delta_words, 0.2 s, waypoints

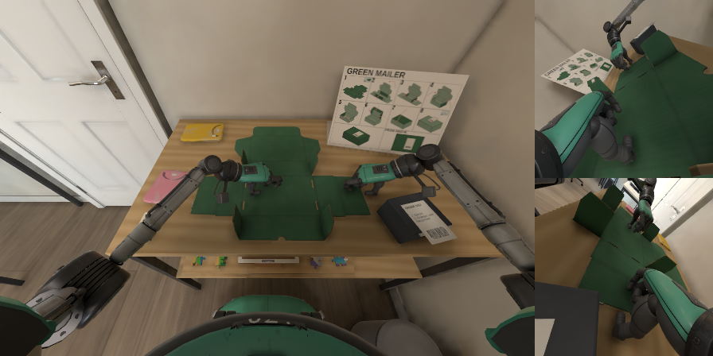R 316 520 360, -10 99 4, -98 -10 20, 28, tips 16 17 106, 16 78 107, 6 44 74, -10 40 66, -22 39 60. L 2 508 361, 32 94 9, -92 33 -20, 30, tips 15 -16 107, 16 -78 108, 6 -44 74, -10 -40 66, -21 -39 60. Base. Head 1 45. Camera 518, 0 77 63, 100 0 0

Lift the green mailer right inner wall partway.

R down 8 away 1 tipleft 1 open 2t500498501i500500500m500500500l501500499 L down 12 tipnear 1 tipright 1 open 4t501505500i500500500m500500500r500499500l500500500 B500500500 E499500
